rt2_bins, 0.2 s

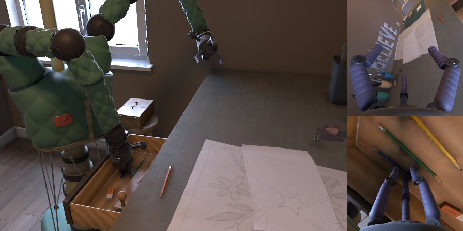R 274 149 18, -31 22 -93, 89 40 -20, 31. L 250 580 409, 90 -39 -18, -43 -81 -39, 102. Camera 1383 -197 812, -80 41 -44, 47 88 -3

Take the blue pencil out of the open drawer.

0 128 128 128 128 128 128 255 128 128 128 128 128 128 0
